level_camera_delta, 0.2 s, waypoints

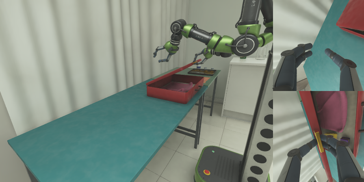R 495 189 1237, -62 64 45, 42 76 -50, 5, tips 0 -10 145, 12 10 147, -12 14 147. L 143 115 1009, -66 57 48, 64 77 -4, 33, tips 0 26 146, 12 -24 147, -12 -24 147. Base. Camera 473, -1 33 94, 100 4 0

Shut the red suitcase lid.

R511528491503500506495t500507498i500489495m500488495 L500500500500500500501t500500500i500500500m500500500 B500500500
